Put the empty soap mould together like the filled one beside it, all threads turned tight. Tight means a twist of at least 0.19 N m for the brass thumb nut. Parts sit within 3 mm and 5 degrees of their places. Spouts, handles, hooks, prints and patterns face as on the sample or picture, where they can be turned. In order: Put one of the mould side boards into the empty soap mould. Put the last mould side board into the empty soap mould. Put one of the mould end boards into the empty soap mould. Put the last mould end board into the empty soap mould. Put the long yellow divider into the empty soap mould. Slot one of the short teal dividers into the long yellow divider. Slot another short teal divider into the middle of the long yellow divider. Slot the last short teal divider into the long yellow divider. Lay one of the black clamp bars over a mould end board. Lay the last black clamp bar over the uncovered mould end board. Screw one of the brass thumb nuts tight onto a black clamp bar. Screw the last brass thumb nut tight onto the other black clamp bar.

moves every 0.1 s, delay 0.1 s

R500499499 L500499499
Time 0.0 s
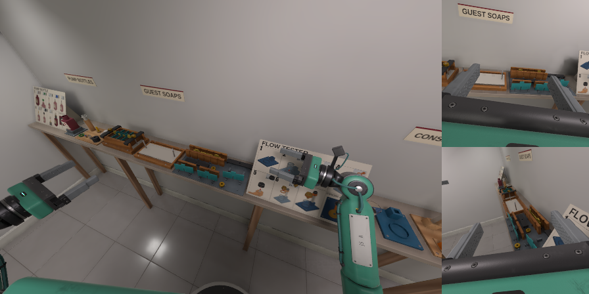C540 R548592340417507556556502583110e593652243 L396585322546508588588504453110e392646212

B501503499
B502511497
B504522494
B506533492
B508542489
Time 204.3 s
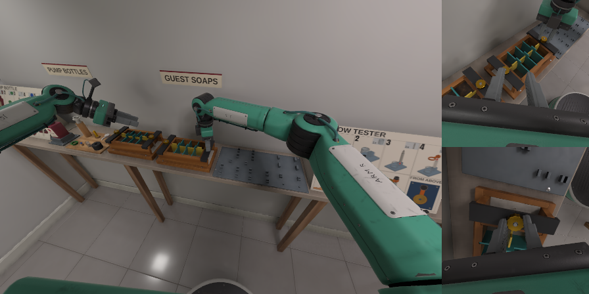C540 R483614380501600497517497402025e557555325 L415580379574558533541500409033e343556272

R500498498501535499500
R500498498501527499500
R500498498500511500500
hold
hold
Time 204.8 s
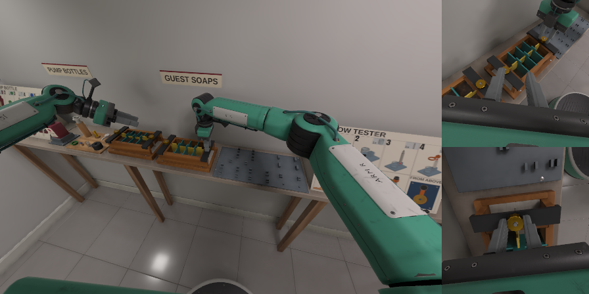C540 R483614380501600498483498401025e557555325 L415580379574558533541500409033e343556272

R500498499500500501510
R500498499500500501508
hold
hold
R502499499500498500500
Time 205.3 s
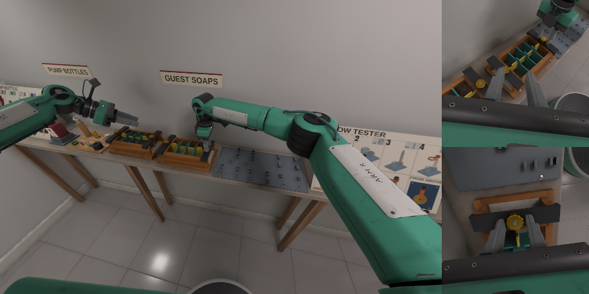C540 R483614380501600498483498402033e557555325 L415580379574558533541500409033e344556272

R501499498500492500500
R501499498500483500500
R501499499500468501500
R501499499499454501500
R501499499499447501500
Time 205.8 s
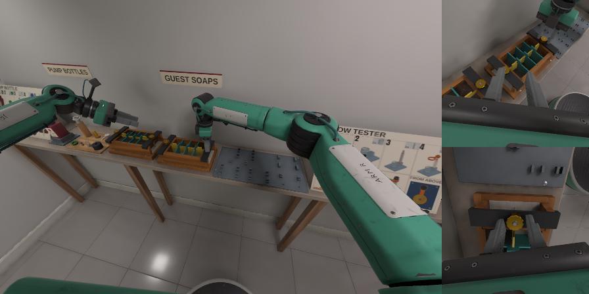C540 R483614380501600498509498400033e558555325 L415580379574558533541500409033e344556272

R501499499500446501500
R501499499500446501500
R501499499499448501500
R501499498499456501500
R501499498499465501500
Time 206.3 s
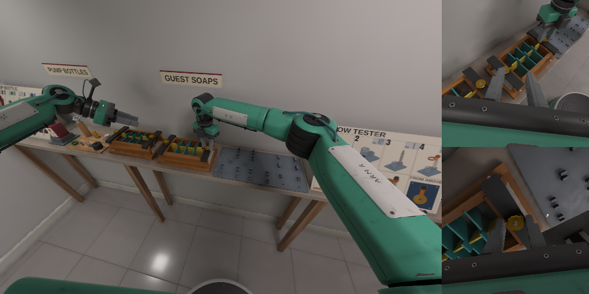C540 R483614380501600497588498452033e557556325 L415580379574558533541500409033e344556272

R501499499500480501500
hold
hold
R501499498500500500467
hold
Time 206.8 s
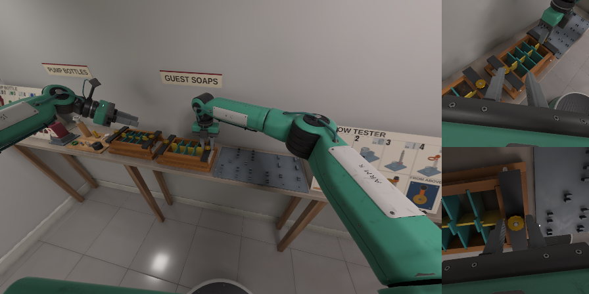C540 R483614380501600497599499483033e557556325 L415580379574558533541500409033e344556272

hold
hold
R500499499500503500500
R500499499500519500500
R500499499501534500500
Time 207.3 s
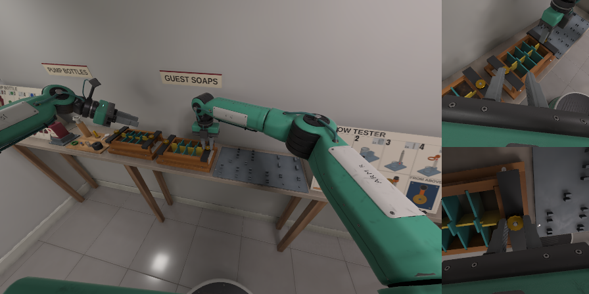C540 R483614380501600497598498479025e557556325 L415580379574558533541500409033e343556272

R500499499501527499500
hold
hold
R500499499500501500500
R500499499500502500500
R500499499500509500500
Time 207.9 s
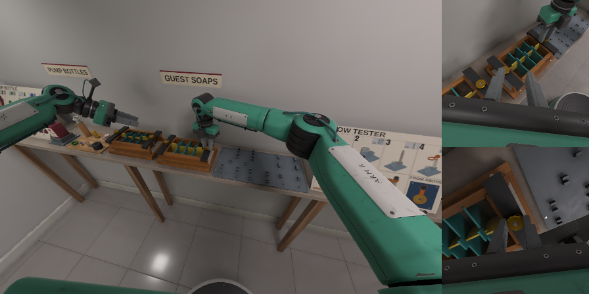C540 R483614380501600498587498451025e557556325 L415580379574558533541500409033e343556272

R500499499500515500500
R500499499500512500500
hold
hold
R500499499500501500510
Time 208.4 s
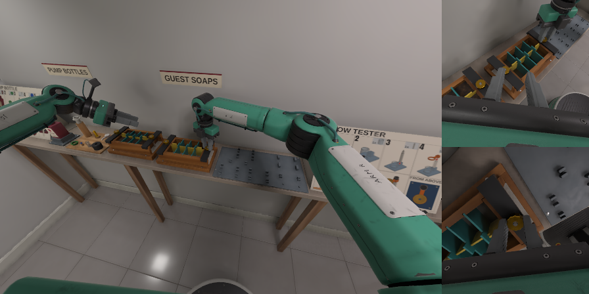C540 R483614380501600497580498439025e557556325 L415580379574558533541500409033e343556272

R500499499500501500508
R501499499
hold
hold
hold
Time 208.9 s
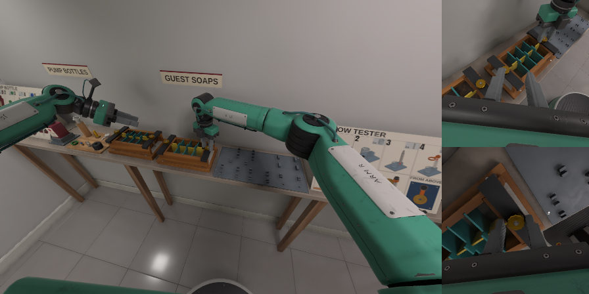C540 R483614380501600497579497439033e557556325 L415580379574558533541500409033e344556272

hold
R501492499
R501485498500499500500
R502477497500498500500
R504472496500497501507
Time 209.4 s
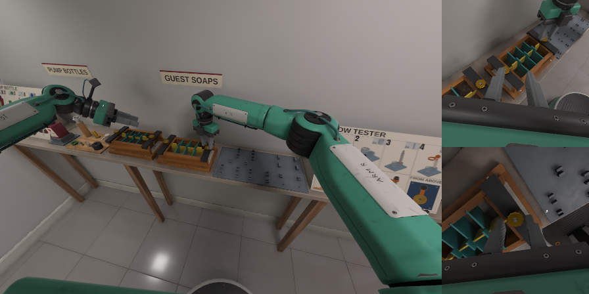C540 R483611380501600497579497439033e557554325 L415580379574558533541500409033e344556272

R510474492
R518480487500499500514
R528481481
R534481475500500500512
R537481473
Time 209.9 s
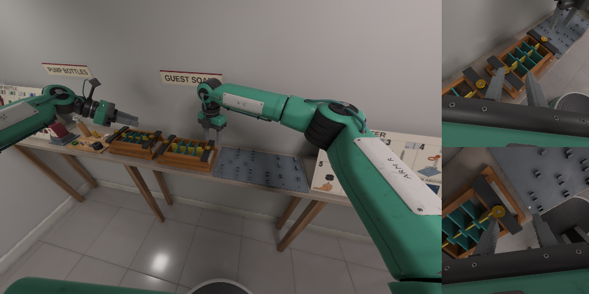C540 R492598374501600498581498442064e568548324 L415580379574558533541500409033e344556272

R535482475499500500504
R526487481 L500499499
R516491488
R507496494
R503498497
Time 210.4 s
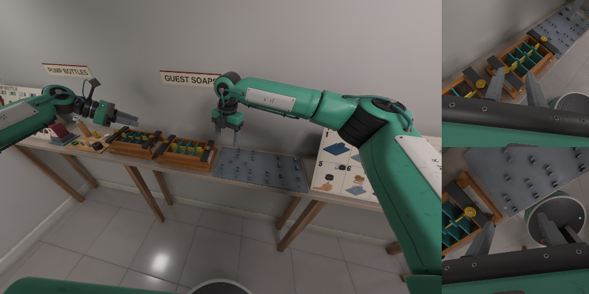C540 R505591364501600498581498441070e586544321 L415580379574558533541500409033e343556272

hold
hold
hold
hold
hold
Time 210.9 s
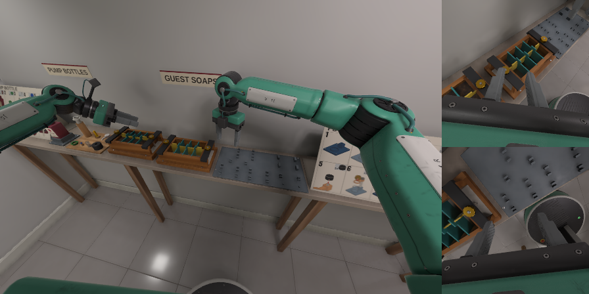C540 R505591364501600497581498441070e587544321 L415580379574558533541500409033e343556272

hold
hold
hold
hold
hold
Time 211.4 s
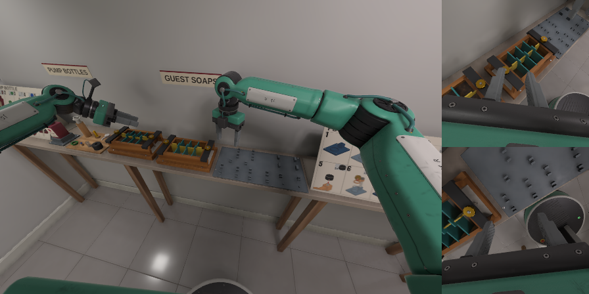C540 R505591364501600497581498442070e587544321 L415580379574558533541500409033e343556272

done
